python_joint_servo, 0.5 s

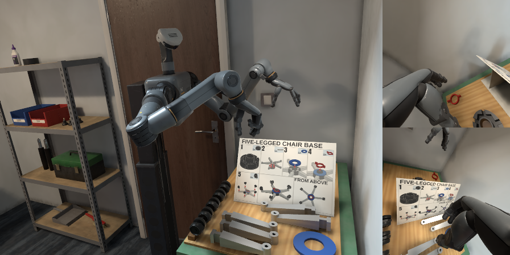R joints 2 75 16 131 85 -87 8, 455 -328 1211, -14 -9 -99, 85 50 -17, 37, tips 17 20 124, 26 73 125, 6 73 125, -13 40 67. L joints 46 4 -17 102 4 -107 30, 620 65 1226, 1 -2 -100, -100 3 -1, 96, tips 17 13 122, 29 -106 123, 6 -107 125, -18 -107 121. Torso joints 804. Base. Camera 538 -1354 1545, -27 92 -28, 96 25 -10
right.servo_j([0.038, 1.302, 0.279, 2.282, 1.491, -1.512, 0.134])
right.gripper.move(0.037)
right.move_thumb(0.017, 0.020, 0.124)
right.move_index(0.026, 0.073, 0.125)
right.move_middle(0.006, 0.073, 0.125)
right.move_ring(-0.013, 0.040, 0.067)
left.servo_j([0.799, 0.072, -0.301, 1.772, 0.075, -1.861, 0.522])
left.gripper.move(0.096)
left.move_thumb(0.017, 0.013, 0.122)
left.move_index(0.029, -0.106, 0.123)
left.move_middle(0.006, -0.107, 0.125)
left.move_ring(-0.018, -0.107, 0.121)
torso.move(0.804)
base.move(0.000, 0.000, 0.000)

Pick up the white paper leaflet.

right.servo_j([0.633, 1.145, -0.368, 2.080, 1.441, -1.515, -0.040])
right.move_middle(0.006, 0.074, 0.125)
right.move_ring(-0.013, 0.041, 0.067)
left.servo_j([0.797, 0.072, -0.299, 1.772, 0.077, -1.860, 0.521])
